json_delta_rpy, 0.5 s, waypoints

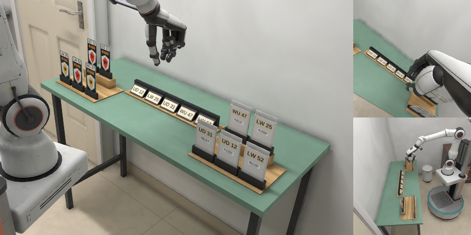R 516 -192 305, 4 -2 -100, 97 -25 4, 25, tips 21 43 177, 33 89 178, 9 89 178, -14 57 94, -31 56 85. Base. Camera -580 -690 770, 81 32 -50, 39 -92 5

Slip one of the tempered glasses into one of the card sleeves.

{"arm": {"position": {"x": 123.8, "y": 154.6, "z": -21.5}, "rotation": {"roll": 0.0, "pitch": -1.5, "yaw": -3.6}, "thumb": {"thumb_x": 0.2, "thumb_y": 0.1, "thumb_z": 0.2}, "index": {"index_x": 0.0, "index_y": 0.2, "index_z": 0.2}, "middle": {"middle_x": 0.0, "middle_y": 0.2, "middle_z": 0.1}, "ring": {"ring_x": 0.0, "ring_y": -0.1, "ring_z": 0.4}, "little": {"little_x": 0.8, "little_y": -0.1, "little_z": -0.1}}, "base": {"forward": 0.0, "left": -0.1, "turn_left": 0.0}}
